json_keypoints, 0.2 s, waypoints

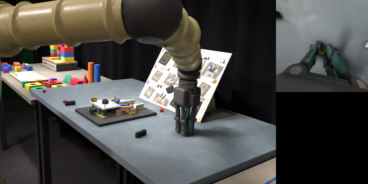R 671 -466 23, -1 1 -100, 99 -14 -1, 20. Base. Camera -122 -1125 408, 63 73 -25, 76 -65 2
{"arm": {"points": [671.4, -467.0, 142.7, 651.1, -463.6, 22.8, 690.3, -469.2, 22.5]}, "base": [0.0, 0.0, 0.000]}

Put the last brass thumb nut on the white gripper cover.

{"arm": {"points": [671.3, -466.8, 142.6, 660.8, -464.8, 22.7, 680.8, -467.7, 22.6]}}
